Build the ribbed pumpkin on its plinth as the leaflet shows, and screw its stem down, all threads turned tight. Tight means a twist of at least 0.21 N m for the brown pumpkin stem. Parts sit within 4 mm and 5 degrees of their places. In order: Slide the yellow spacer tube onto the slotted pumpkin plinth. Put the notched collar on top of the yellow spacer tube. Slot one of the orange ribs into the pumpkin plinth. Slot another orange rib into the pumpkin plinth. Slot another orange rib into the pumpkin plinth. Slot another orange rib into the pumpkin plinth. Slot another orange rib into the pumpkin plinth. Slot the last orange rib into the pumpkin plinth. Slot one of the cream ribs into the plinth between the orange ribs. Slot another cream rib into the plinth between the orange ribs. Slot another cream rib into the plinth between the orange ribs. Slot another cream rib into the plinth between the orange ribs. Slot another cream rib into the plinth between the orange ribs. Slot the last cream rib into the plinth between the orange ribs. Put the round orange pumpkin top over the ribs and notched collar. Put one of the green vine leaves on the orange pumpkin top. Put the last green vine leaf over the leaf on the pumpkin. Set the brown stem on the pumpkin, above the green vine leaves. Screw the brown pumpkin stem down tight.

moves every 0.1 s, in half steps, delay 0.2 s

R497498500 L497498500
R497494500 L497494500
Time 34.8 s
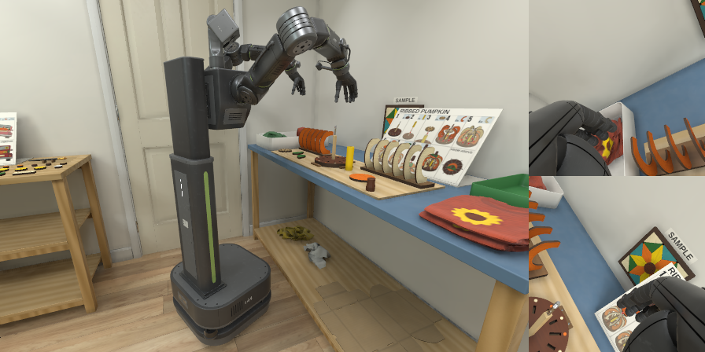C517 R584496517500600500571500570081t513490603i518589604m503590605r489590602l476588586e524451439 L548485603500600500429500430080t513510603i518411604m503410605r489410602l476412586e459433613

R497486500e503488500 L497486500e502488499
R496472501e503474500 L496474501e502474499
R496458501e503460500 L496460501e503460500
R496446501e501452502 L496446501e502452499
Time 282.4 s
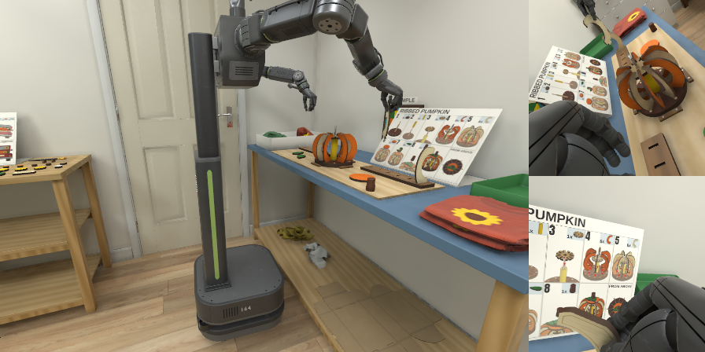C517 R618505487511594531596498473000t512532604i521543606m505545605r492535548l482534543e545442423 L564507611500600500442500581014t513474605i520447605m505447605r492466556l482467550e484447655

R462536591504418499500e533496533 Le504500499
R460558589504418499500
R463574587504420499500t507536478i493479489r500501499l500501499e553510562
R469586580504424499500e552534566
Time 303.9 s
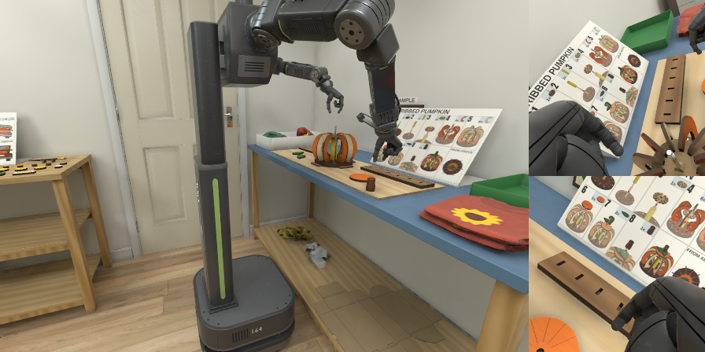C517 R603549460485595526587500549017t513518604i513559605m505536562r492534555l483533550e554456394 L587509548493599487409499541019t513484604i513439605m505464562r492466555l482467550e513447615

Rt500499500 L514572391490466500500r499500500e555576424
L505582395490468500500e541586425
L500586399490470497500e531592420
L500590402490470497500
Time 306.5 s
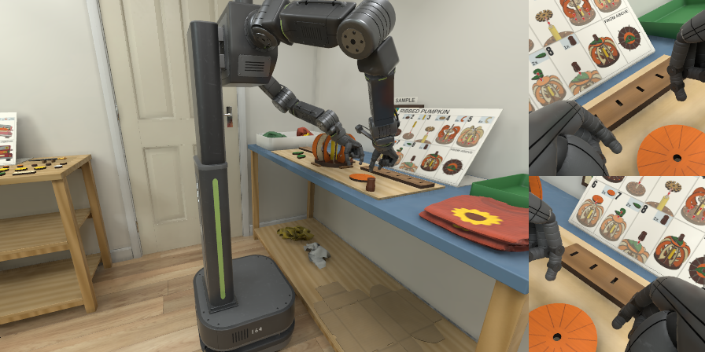C517 R601556461483594529586500551022t513516604i513563605m505537562r492534556l483533550e557460398 L592556486506594467402500481022t512485605i513437605m505464563r491466555l482467550e525495558

R499524498 L498520501
R497540500 L498536501
R498546501 L498546501
R497544502 L498544501
R498534501 L497534500
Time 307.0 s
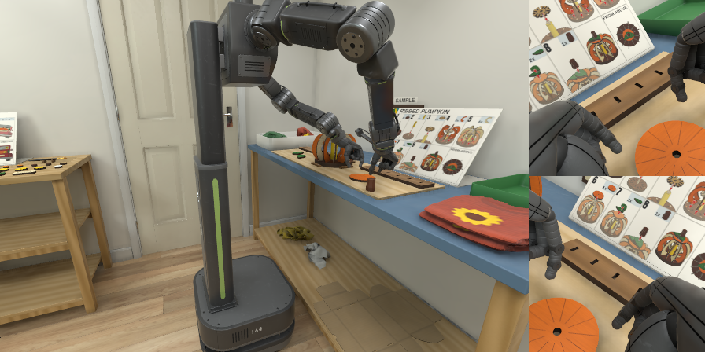C517 R602560461483594530586500551022t513516604i513563605m505537562r492534556l483533550e557463399 L592560486506594467402500481022t512485605i513437605m505464563r491466555l482467550e524496556

R497520502 L498520497e488512479
R495508506 L499510496e490510480
R493502513 L501504492t501499500
R492502516 L505504486
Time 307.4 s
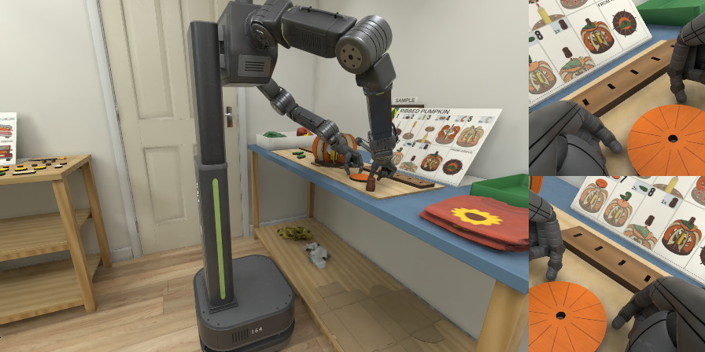C517 R602567461483594530586500551022t513515604i513563605m505537562r492534556l483533550e558468402 L592566486506594466402500481022t512485605i513437605m505464563r491466555l482467550e522498552

R494504515 L505504484
R494504512t503500501 L505506486t505499500
Lt508498501
R496504505t506501501 L501504492t510497501
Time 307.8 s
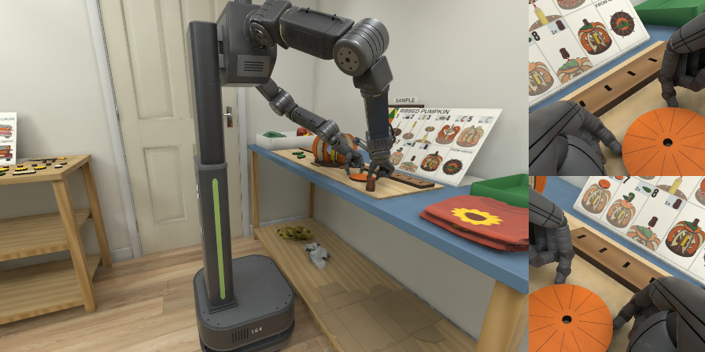C517 R601567463483594529586500551022t510515604i513563605m505537562r492534556l483533550e557469402 L592566485506594467402499481023t507486604i513437605m505464563r491466555l482467550e522498549

R496498505t507500501 L499498496t512497501
R496490505t508500501 L499490496t513496501
R496476505t509500501 L499476498
R496466505 L499464498t509496500
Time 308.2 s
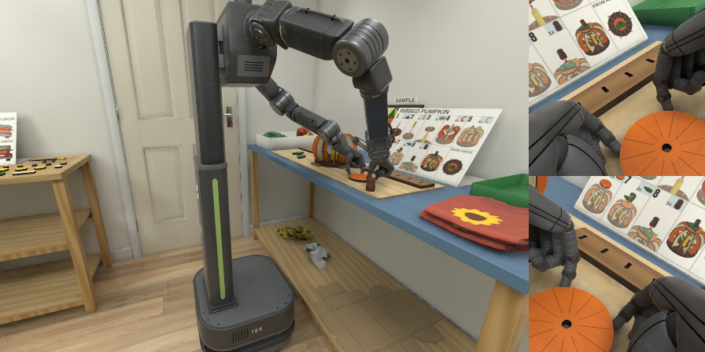C517 R600566463483594529586500551022t508515604i513563605m505537562r492534556l483533550e557470402 L593566484505594467402499482023t510486604i512437605m505464563r491466555l482467550e522498548

R495462506t509502500 L496462498
R495468506t510503500 L496468498t509496499
R496478505t511504500 L498478497t509497499
R496488505
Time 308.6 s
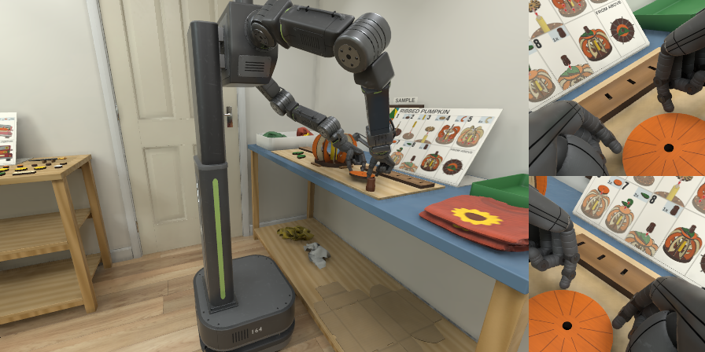C517 R601562463483594529586500552025t509513605i513564605m505537562r492534556l483533550e556467400 L593562484506594467402500481022t512485605i513437605m505464563r491466555l482467550e522498551

Rt505507499i500496500r500500499
Rt503512498i501490499m500500498r500500498l500500498 Lt509497500
Rt504517497i502485497m500500497r500500497 Lt510497500
R495496506t504510498i501491498 L498494497
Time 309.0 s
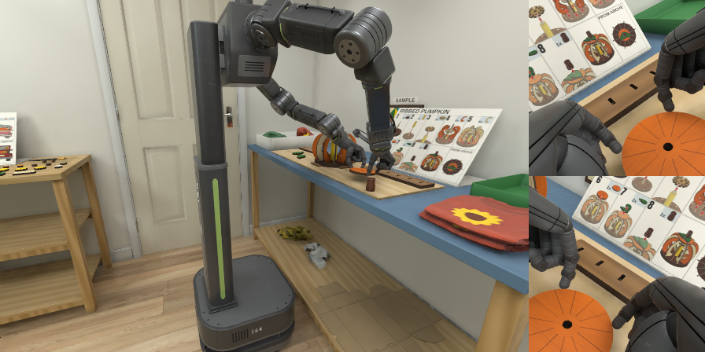C517 R601560463483594529586500552024t510514605i513563605m505537562r492534556l483533550e556465399 L593560484506594467402500481021t512484604i513437605m505464563r491466555l482467550e523498552

R494488512t505505500i501495499m500500497r500500498l500500498 L496486505
R491474525t505500501i501499500r500500498 L497472515
R488450543502502499500t505498501i501500500m500500497r500500498l500500498 L494448535499500498500
R484428561i500501500m500500499r500501498l500501499e493490491 L492426552500502497500t508493500e508482575
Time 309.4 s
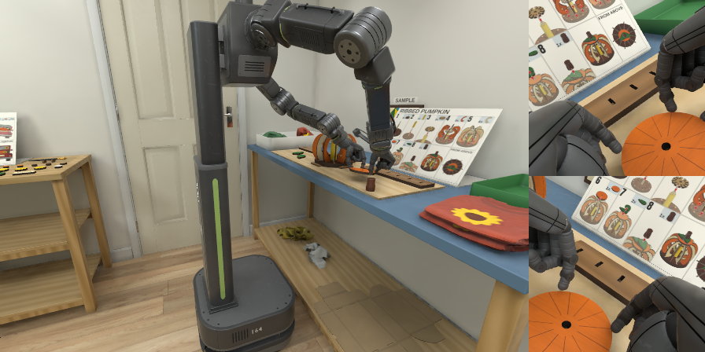C517 R601559464483594529586500551014t508522603i513559605m505537559r492534553l482533548e555465398 L593559484506594467402500482024t513487605i513437605m505464563r491466555l482467550e522498553

R482408575502502499500t505500500i500498500r500501500e498484491 L489408567e507472591
R481398583503502498500t505498500i500501500m500500502l500500501e506482498 L486400574500502497500t508492499e505466595
R479396584t506498501r500500502 L487396578500502497500e501462593
R481396586503502498500t508496501i500504500m500500502r500499504l500499504 L487396578500502497500e497458591
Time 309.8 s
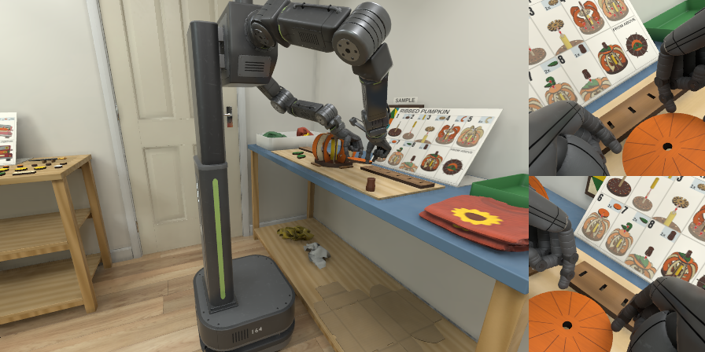C517 R599548472484594529586499550017t507519604i513560605m505537557r492534551l482534546e554463397 L592548493507594467402501482023t513486605i513437605m505464563r491466555l482467550e523495566

R480400592502504496500t509497501m500500504 L487400584500502497500e491454590
R478408598t511499501r500500502l501499502 L484408591500504497500t507498500
R476420610502504496500t513501501r500500501l500500501 L481420603500504497500t506499500
R475434618502504496500t513503501 L479434610500504497500
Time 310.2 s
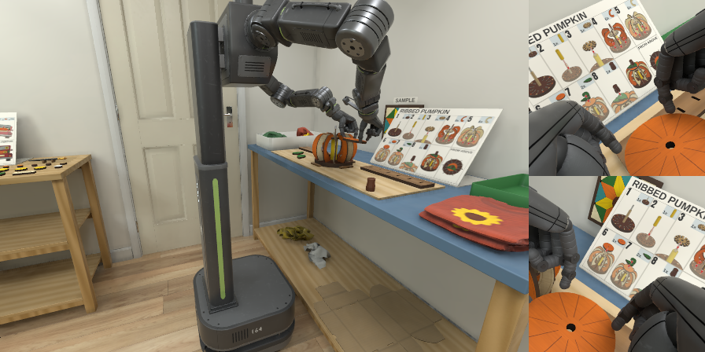C517 R597531487486594530587497549023t505513604i513562605m505537559r492533554l482533549e556461398 L590531507509594468401503484018t514481604i513437605m505464563r491466555l482467550e523488583

R473450625502504496500t513505500 L480452617500504497500t506500500e446456593
R473464628504506495500t513506500 L479466620500504497500t507500500e437454589
R474478626t513507500 L478480618500504497500t508500500e433458580
R475488618504504495500t513507500 L479488610499504496500e432464568
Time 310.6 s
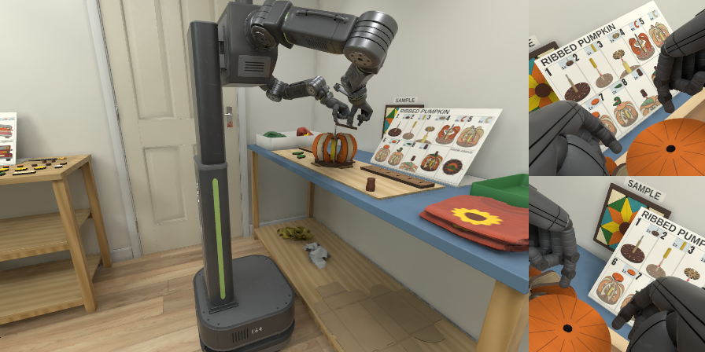C517 R594519506489595531588495547026t509511605i513563605m505537562r492533555l482533550e564465408 L587519527510594468401506486020t512483604i513437605m505464563r491466555l482467550e515481600

R478494593502504496500 L485494585
R483494566t513506499 L489496557500502497500t510498500
R488496537 L494498528
Lt511497500
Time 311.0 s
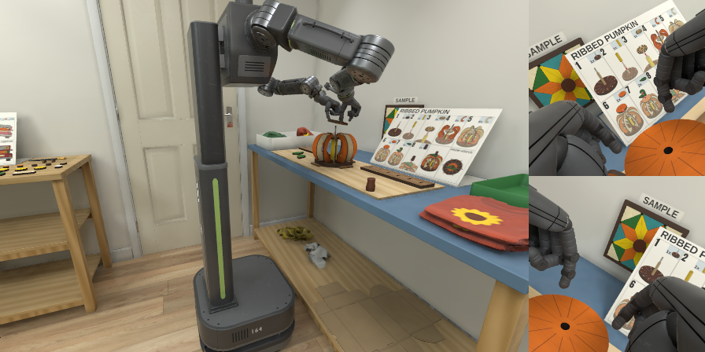C517 R591517526491594532589493545023t511515605i513563605m505537562r492533555l482533550e571473425 L585517547511594468401508489022t511485604i513437605m505464563r491466555l482467550e504474613

hold
Lt512496500
hold
R495496504502502499500t513504499 Lt512495500
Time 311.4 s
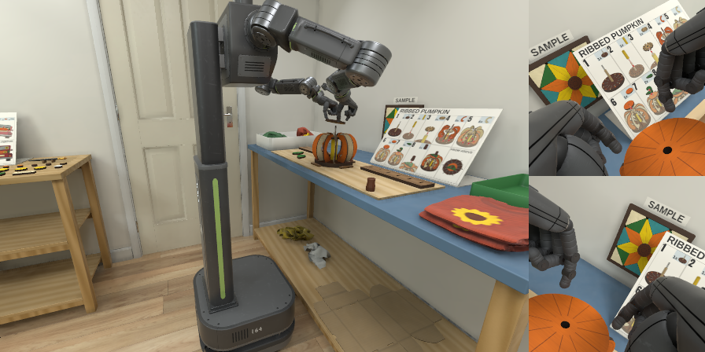C517 R590517530492594532589492545021t512516604i513563605m505537562r492533555l482533550e572474429 L584517551511594468401508489023t511486604i513437605m505464563r491466555l482467550e501473615

R495496504504502495500 L497496492501500494500t513495500
R494496502507502489500 L497494492504500489500
R492496503511504479500t513503499 L495492491508502478500t513495499
R491494502514504472500 L495492491511502471500t514495499
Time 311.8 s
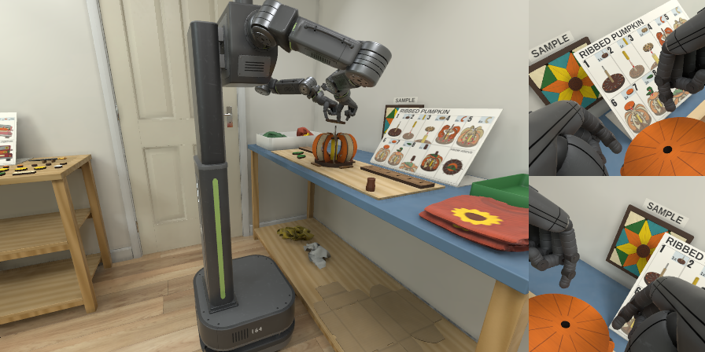C517 R590516530494594533589490544021t512516604i513563605m505537562r492533555l482533550e572474429 L584516551513594469401510490022t511485605i513437605m505464563r491466555l482467550e501473615

R490494503512504473500 L494492492509502473500
R490496503511502479500t513504500e490516497 L494494492507502479500
L495494491503500488500
L498496491
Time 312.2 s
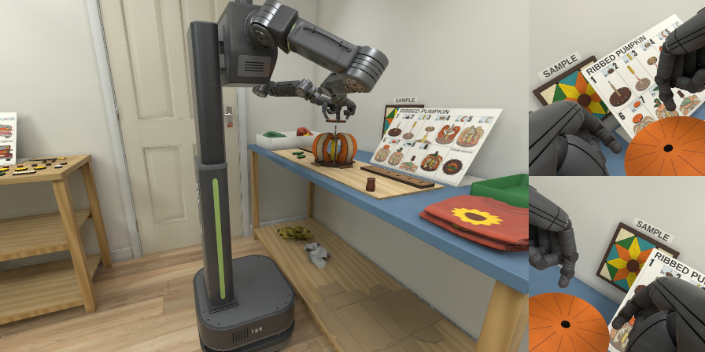C517 R590516530508592538587475542022t512515604i513563605m505537562r492533555l482533550e569478427 L584515551526593475403525492021t512484604i513437605m505464563r491466555l482467550e497476615

Lt514496499
L498498491499500498500
hold
R494496505502502499500t514505499 L498498491
R492498503500504500500 L497502490497502500500
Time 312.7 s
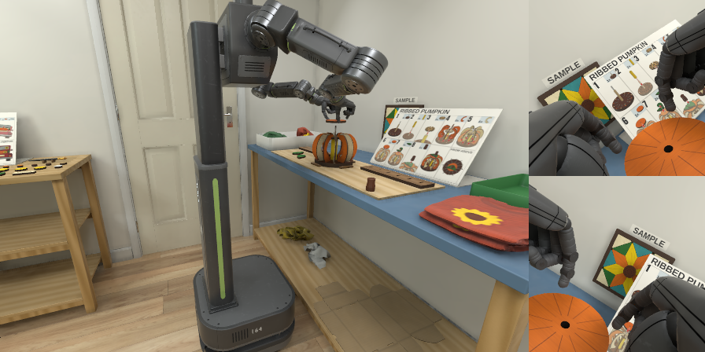C517 R590516530512591540586471541022t512515605i513563605m505537562r492533555l482533550e569478426 L584515551529592476404529493022t512485604i513437605m505464563r491466555l482467550e496477615

R490502500496506501500 L499508488493504501500t514495499
R491510502t514505499 L499514488
R492514503 L498516491
R494518505t514506499 L498518491
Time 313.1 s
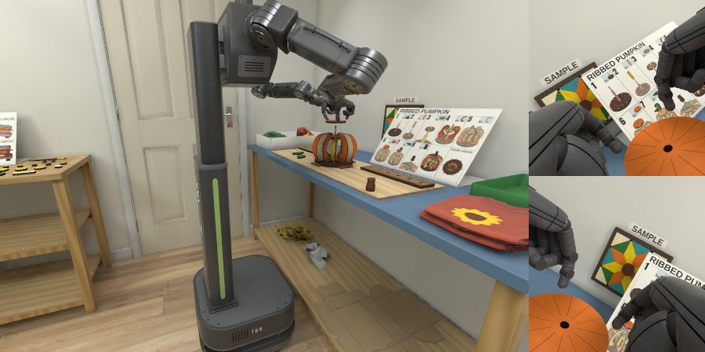C517 R589516529513592538587471540022t512515605i513563605m505537562r492533555l482533550e569479427 L584516551529592474404528494022t512485604i513437605m505464563r491466555l482467550e496477615

R495516504 L498516491
R495512504 L498512491
hold
L498500491t514495499
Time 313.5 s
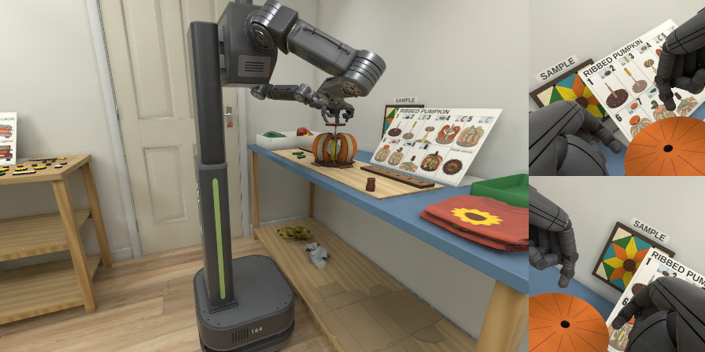C517 R589520529513592537587472540022t512516605i513563605m505537562r492533555l482533550e568480427 L584520551528592473404528495022t512485604i513437605m505464563r491466555l482467550e495478615

hold
hold
R498490507501502504500t514504499 L501490492498500504500
R498484507500502510500 L501484492497500510500
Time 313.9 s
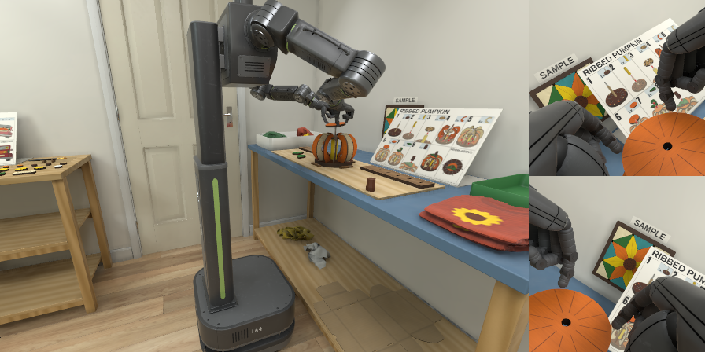C517 R589520529513592537587472540021t513516604i513563605m505537562r492533555l482533550e568481427 L584520551528592473404528495021t512484604i513437605m505464563r491466555l482467550e495479614

R498486507499502518500 L502484493496500518500e530470502
R498492507498502524500 L504490492494500522500t513495500
R499494506499502518500 L503494490493500518500
R496496505 L500496490
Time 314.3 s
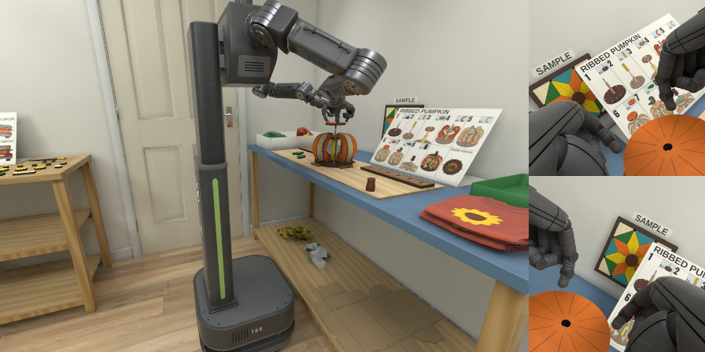C517 R589519529506593536589479540022t512516604i513563605m505537562r492533555l482533550e569479427 L584519551522594472402521495021t512484604i513437605m505464563r491466555l482467550e497476615

R496502505 L498502491
R494508505 L497508492
R495510506 L498512491500500500500t514495499
R496510505 L498512491
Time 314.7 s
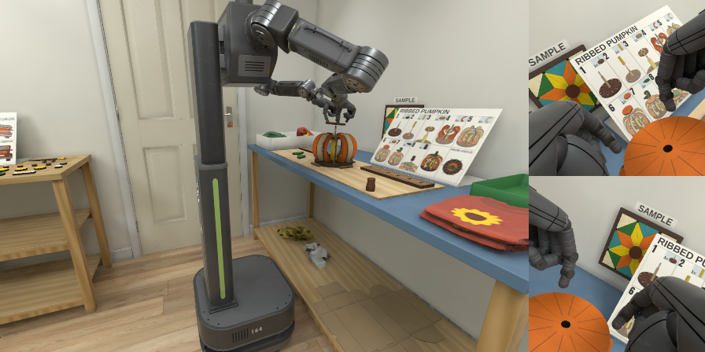C517 R589519529500593536590485540022t512515604i513563605m505537562r492533555l482533550e570478428 L584519551516594470401515495021t512484605i513437605m505464563r491466555l482467550e500473615

R496508505
hold
Lt513496499
hold
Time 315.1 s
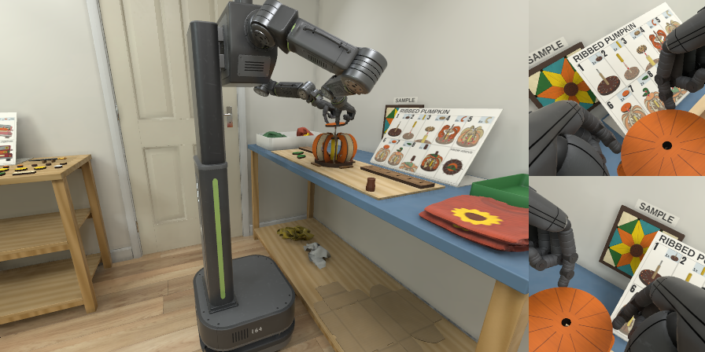C517 R589521529500593535591485540022t512515604i513563605m505537562r492533555l482533550e569479428 L584521551516594471401515495021t512483605i513437605m505464563r491466555l482467550e500474615

Lt513497499
R495496506
R494490505500504503500t513505499 L498492491497502502500t513498500
R494484505499510508500 L501484492498506507500
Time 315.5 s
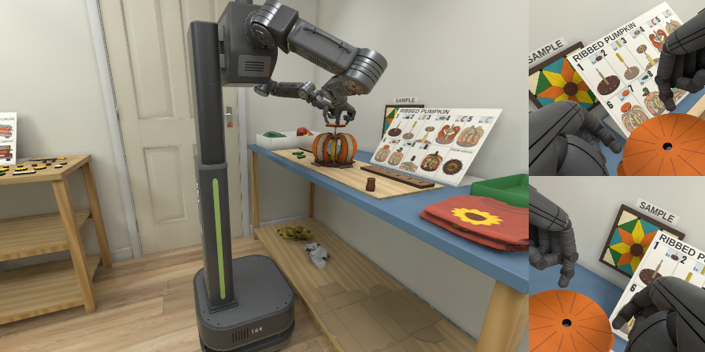C517 R589521529500593535591485540022t512515604i513563605m505537562r492533555l482533550e569479428 L584521551516594471401515495020t512483604i513437605m505464563r491466555l482467550e500474615

R492484503498516514500 L507484492495514514500
R490488503499520518500 L509488493496520518500
R491494502499518516500 L508494491497516515500t513497499
hold
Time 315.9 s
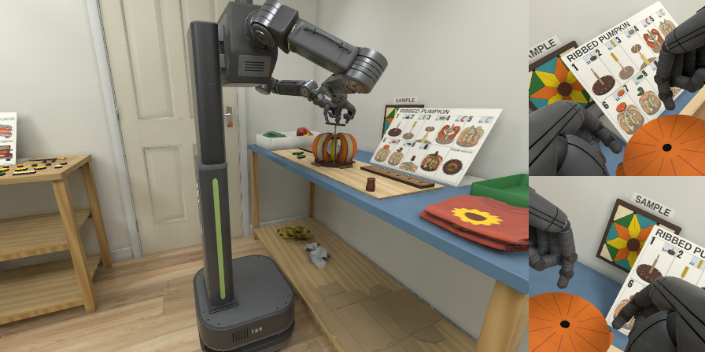C517 R589519529497594534593490534022t513516604i513563605m505537562r492533555l482533550e570478429 L585519551509595469400509500022t512485605i513437605m505464563r491466555l482467550e501472615

R495502504t513505500 L500500490
R495506504 L498506491498500501500t513496499
R495510504 L497510492
R496512505e503502508 L497512492t513495500
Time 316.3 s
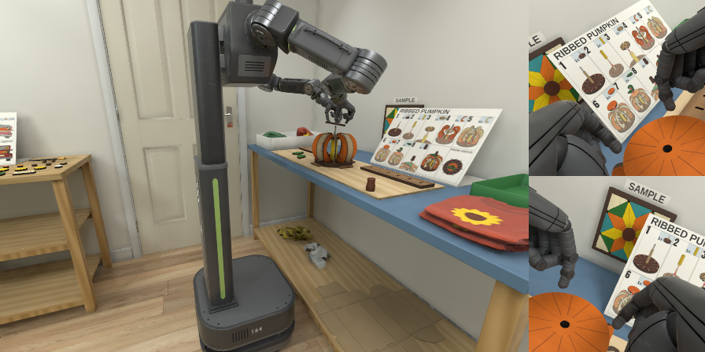C517 R588520528494594534596496529022t512516605i513563605m505537562r492533555l482533550e570479430 L586519551502595468400504506023t512486604i513437605m505464563r491466555l482467550e505468615

Rt512504499 Lt512494500
L498504491
hold
Lt512494499
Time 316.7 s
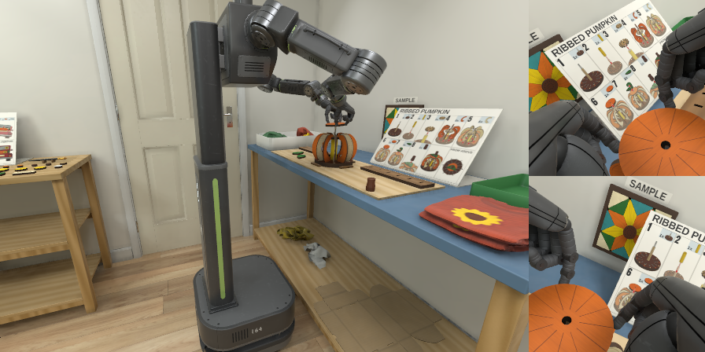C517 R588522528494594534596496529021t513516605i513563605m505537562r492533555l482533550e570479430 L586521551501595468400504506023t512486605i512436605m505464563r491466555l482467550e505469615

hold
Ri500500501
R496494505501502502500t511504499 L498494491498500501500t512494499
R496486505501504504500 L499486493498502504500
R496486505500506510500 L502486493499504508500e519478498
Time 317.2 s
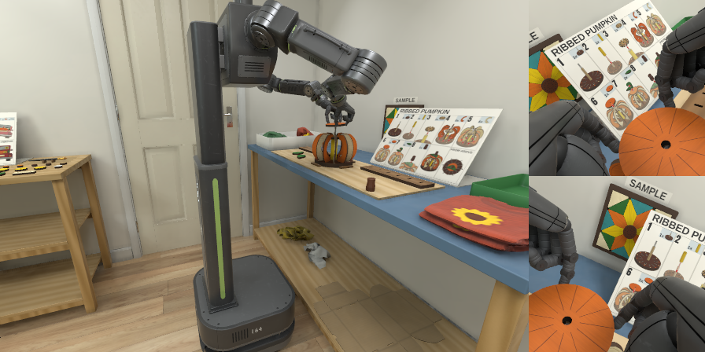C517 R588522528494594534596496529022t513516605i513563605m505537562r492533555l482533550e570479430 L586521551501595468400503506022t512485605i512436606m505464563r491466555l482467550e505470614

R495488506500508513500 L502488493497506512500t511494499
R495492506499508511500 L502494493499506511500i500502499
R496496505 Li501502499
R496502505 L498500491
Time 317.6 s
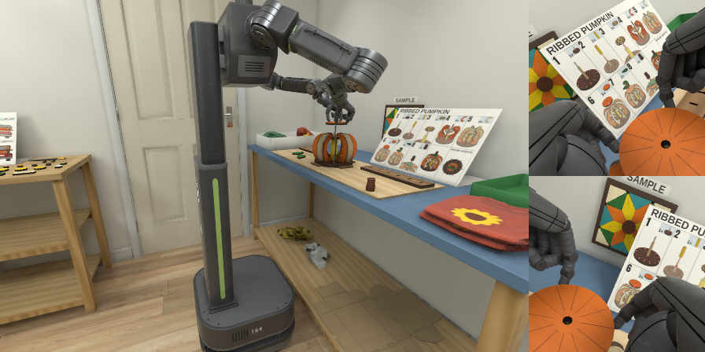C517 R588520529489593534597502526022t513516604i513564606m505537562r492533555l482533550e571478431 L586520551495594468400498509022t512484604i512436606m505464563r491466555l482467550e507467615

R496506505 L497506492
R495510504t510504500i500499499 L495510491
R496512505 L495512491i500502500
L498508491
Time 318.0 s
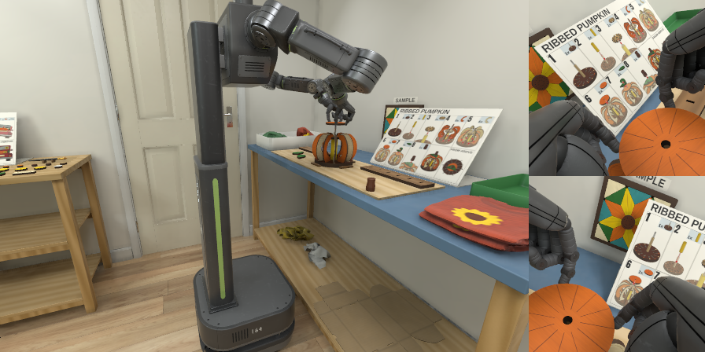C517 R588521529488593533597504524022t513516604i513564606m505537562r492533555l482533550e571478432 L586520551493594468401496510021t512484604i513437605m505464563r491466555l482467550e508466614

Rt510504500 L498504491i500502501
hold
R498502504 Lt511495500
hold
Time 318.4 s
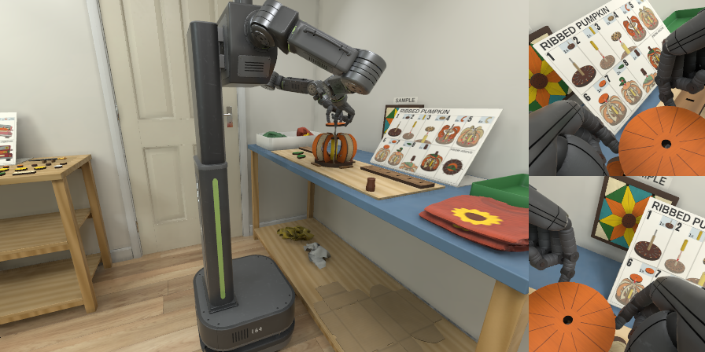C517 R588522529488593534597504524023t512515605i512563605m505537562r492533555l482533550e571479432 L586522551493594468401496510021t512484604i513437605m505464563r491466555l482467550e508466614

Rt510505500
R496494505t510506500 L497496492498500501500
R495486504501502502500 L497488492i500500499
R495482504501504504500t510507499 L498486491498504504500
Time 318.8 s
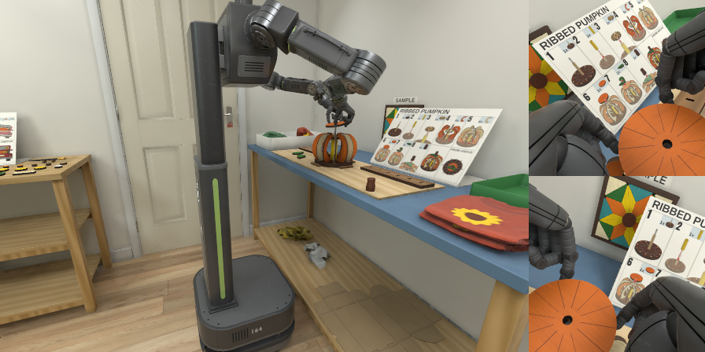C517 R588523528488593534597504524024t512514605i512563605m505537562r492533555l482533550e570479432 L586522551493594468401496510020t512484605i513438606m505464563r491466555l482467550e508467614

R493484501501508507500i500500501 L499488488499506508500t510496499i499499499
R491490502501508507500i500499501 L499492488499506508500i500499500
Lt510497499
R496500505i501498500 L497500492
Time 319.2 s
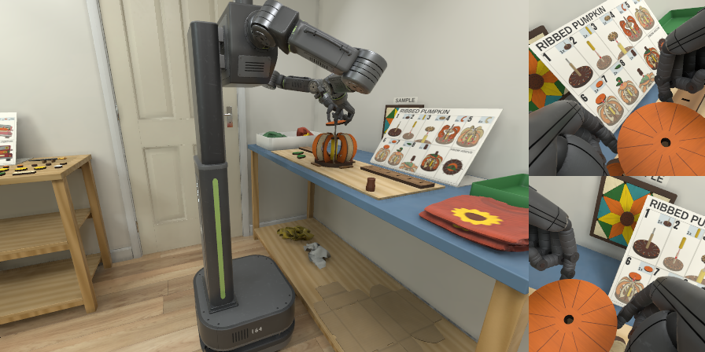C517 R587520528486593534597507522022t512516605i512564605m505537562r492533555l482533550e571479432 L586520551489594468401493513020t512483604i512437605m505464563r491466555l482467550e509465614

R496504505 L497506492t510498500
R498510504i501498499 L497510492i500501500
R498512504i500497499 L497512492
R498508504t510504499 L497510492
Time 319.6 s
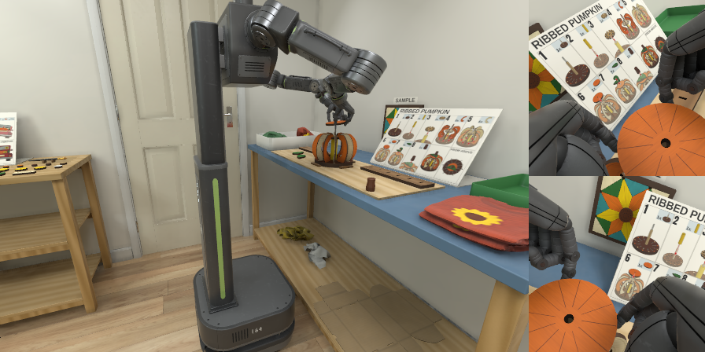C517 R587521528485593534597508521022t512516604i513564606m505537562r492533555l482533550e571479432 L586521550487594468401491514021t512484604i513436605m505464563r491466555l482467550e510465613

Lt510497500
Li500501501
hold
hold
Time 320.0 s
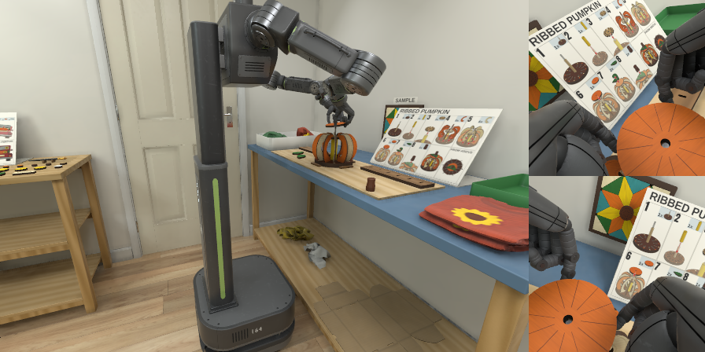C517 R587523528485593534597508521021t512516604i512563605m505537562r492533555l482533550e570480432 L586522550487594468401491514022t512485604i513436605m505464563r491466555l482467550e510466613

R497492502501502504500 L499490493499502506500i500502500
R497484502502506509500t510503500 L501484492500504510500
R500486503502508516500 L504486492501506517500
R500492503502510522500t510503500 L505492491500508520500i500501499
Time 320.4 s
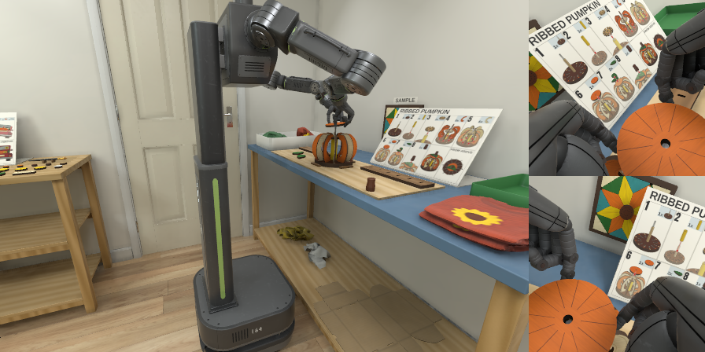C517 R587522528484593534597510520021t512516604i512563605m505537562r492533555l482533550e570480432 L587522550485593468402490515022t512485604i513437606m505464563r491466555l482467550e510466613

R498496504501508517500 L505496491499506516500
Lt510496500
R498500504i501500500 L497502492
R497506502 L495506494
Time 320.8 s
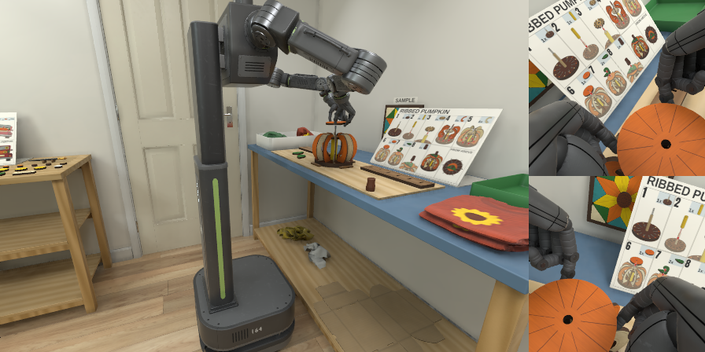C517 R587521528476590535597520516021t512516604i512562605m505537562r492533555l482533550e571479432 L588521550475592469404480519022t512485605i513437605m505464563r491466555l482467550e514464610

R497510502i501500501 L495510494
R498512504 L497512492t510495499
R498508504
Rt511503500i500499500 L497504492
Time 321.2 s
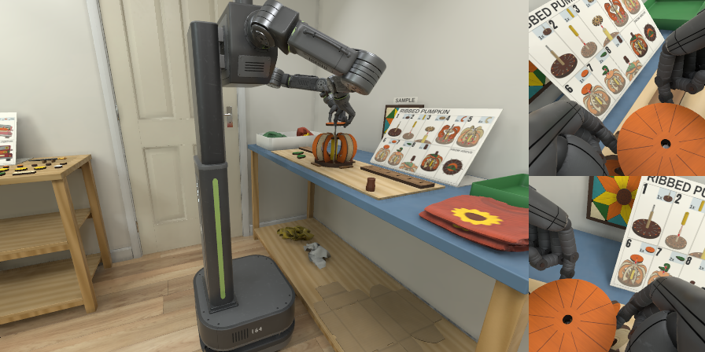C517 R587523528475590535597520516021t512516604i513563606m505537562r492533555l482533550e571479432 L587522550474591469404479519022t512485605i513437605m505464563r491466555l482467550e515464610

hold
hold
hold
R498512504i499500499 L497514492
R498528504e496506505 L497530492
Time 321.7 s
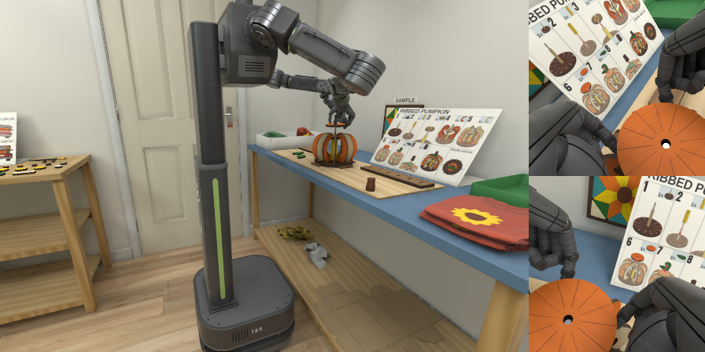C517 R587524528475590535597520516022t512515604i513563606m505537562r492533555l482533550e570480432 L588523550474591469404479519021t512484604i513437605m505464563r491466555l482467550e515465610

R498540504e495512506 L497540492i500500501
R498540504e493514508 L497540492
R498530504t511504500e495512506 L497530492t510496500
R497516502 L497518492i500500499
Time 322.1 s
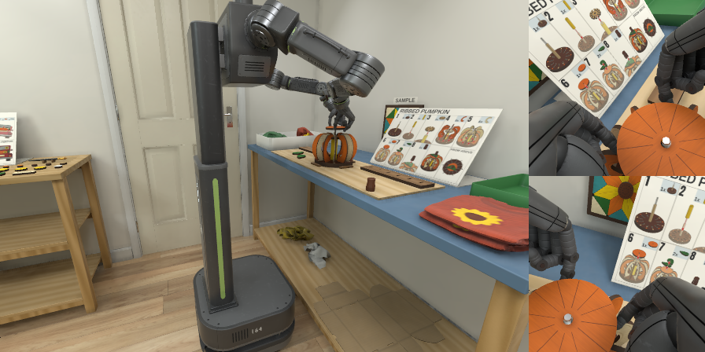C517 R587528528475590535597521516022t512515604i512563605m505537562r492533555l482533550e570481432 L588527550474591469404479519021t512484604i513437605m505464563r491466555l482467550e515467609

R498506501 L495516496t510496500
R499502498 L494514499500500503500
R499498493 L494512505i499495501
R500494487t509504500 L494508512i499494501
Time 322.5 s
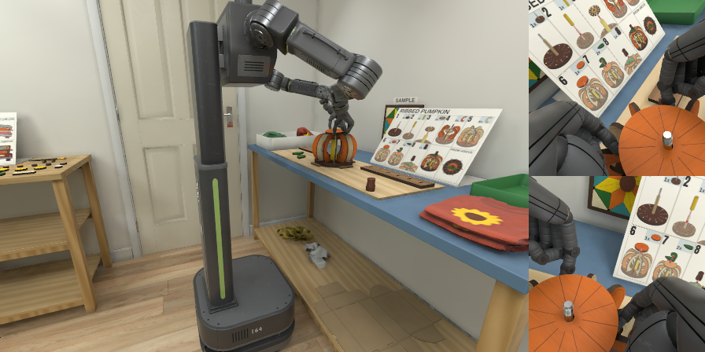C517 R586532528475590536597520516022t512515605i512563605m505537562r492533555l482533550e569482433 L588530550475592469404481519019t512484604i513440604m505464563r491466555l482467550e515468608

R499480483 L493494518t508497500i498494502
R500466480t504503499 L495476519i498494501e494482512
R499464483t501502499 L497464515t502499500e499476511
R497472487t495499500 L497470510t495502501i500501500
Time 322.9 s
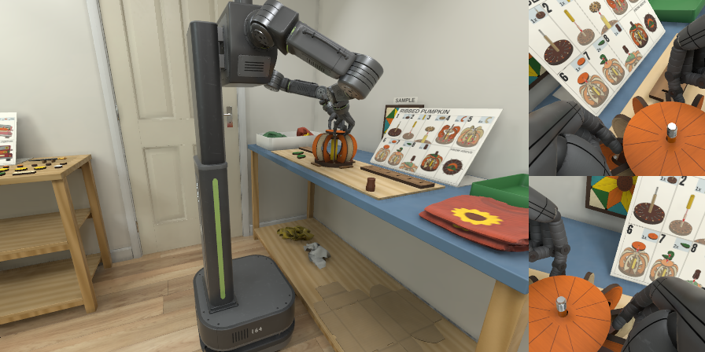C517 R587531526475590536597520515020t519517605i512563605m505537562r492533555l482533550e568482430 L588531552474591469404480519019t519482605i513437605m505464563r491466555l482467550e514468609

R497484492t492497500 L496482505t492503500i500503500
Rt493496500 Li501503500
hold
L499498498t498501500
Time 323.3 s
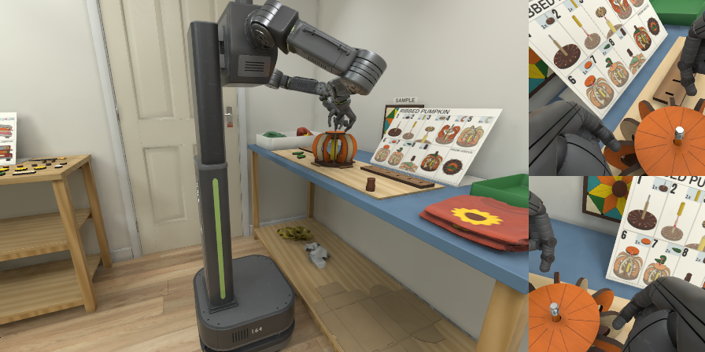C517 R587526523476590536597520515019t517518605i512563605m505537562r492533555l482533550e569479428 L587526554474591469404479519021t517483605i512435606m505464563r491466555l482467550e513465611

hold
Rt499500500
hold
R498498497
hold
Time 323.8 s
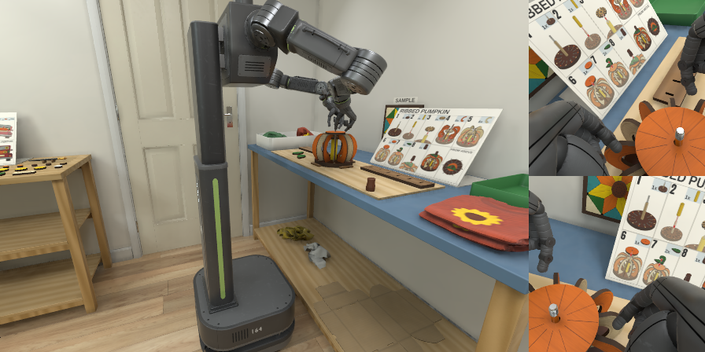C517 R587526523476590536597520515022t513515604i512563605m505537562r492533555l482533550e569479428 L588525555474591469404479519022t513485605i513436606m505464563r491466555l482467550e513465611

hold
R499500498
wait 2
R503494488499498498500 L494488505502502499500
R511490471496496498500 L484482512503508498500
R523480444492494493500 L463502534507520492500
